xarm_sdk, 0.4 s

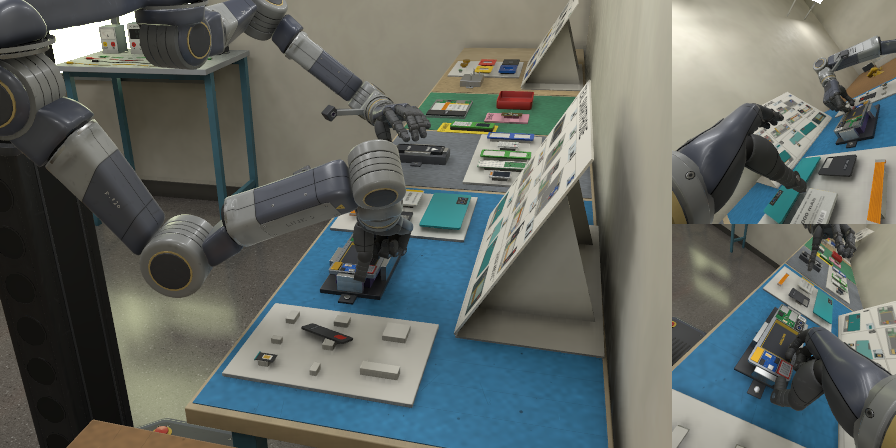R 493 -18 33, -16 1 -99, -1 100 1, 18, tips 17 24 107, 17 70 108, 7 43 69, -9 41 61, -21 38 56. L 476 303 117, 43 -64 -64, -36 53 -77, 96, tips 15 12 123, 21 -106 124, 4 -106 125, -13 -107 122, -28 -104 102. Base. Camera 749 -922 528, -29 87 -40, 95 30 -4
right.set_servo_cartesian([493.4, -18.0, 32.8, 179.3, -9.0, -179.1])
right.set_gripper_position(156)
right.move_thumb(17.1, 24.0, 106.7)
right.move_index(17.1, 69.9, 107.9)
right.move_middle(6.7, 43.3, 68.7)
right.move_ring(-9.4, 40.9, 60.9)
right.move_little(-21.3, 38.4, 56.2)
left.set_servo_cartesian([476.2, 303.4, 117.0, -129.9, -0.2, -146.0])
left.set_gripper_position(850)
left.move_thumb(15.0, 12.0, 123.1)
left.move_index(21.1, -105.7, 124.2)
left.move_middle(4.0, -106.2, 125.3)
left.move_ring(-12.5, -106.9, 121.6)
left.move_little(-28.1, -104.4, 102.2)
base.move(0.0, 0.0, 0.0)

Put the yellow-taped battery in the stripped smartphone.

right.set_servo_cartesian([493.7, -17.9, 44.2, 179.4, -9.0, -179.1])
right.set_gripper_position(161)
right.move_thumb(17.4, 24.2, 106.7)
right.move_index(17.0, 70.2, 107.9)
right.move_middle(5.7, 43.7, 74.2)
right.move_ring(-10.0, 40.8, 64.5)
right.move_little(-21.3, 38.8, 58.6)
